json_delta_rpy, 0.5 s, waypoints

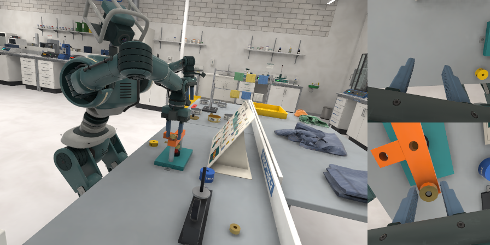R 364 -75 138, 0 0 -100, 100 -8 0, 39. L 336 329 234, 17 -5 -99, -25 -97 0, 48. Base. Camera 571 -902 448, -19 94 -28, 97 23 11

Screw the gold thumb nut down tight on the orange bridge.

{"right": {"position": {"x": 0.1, "y": 0.1, "z": -0.4}, "rotation": {"roll": 0.0, "pitch": 0.0, "yaw": 67.1}}, "left": {"position": {"x": 0.3, "y": -0.3, "z": -0.3}}}
